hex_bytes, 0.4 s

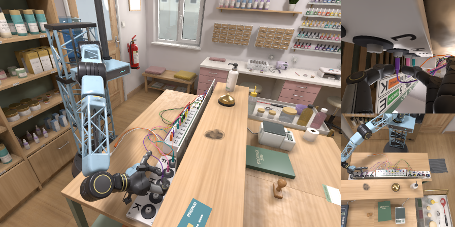R -4 622 505, 74 43 51, -57 0 82, 15, tips 0 -20 158, 30 121 160, 0 18 160, -30 123 159. Camera 682, 2 52 85, 100 -4 0

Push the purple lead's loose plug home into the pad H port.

7D480381B800800800E55800800800800800800800800800800800800
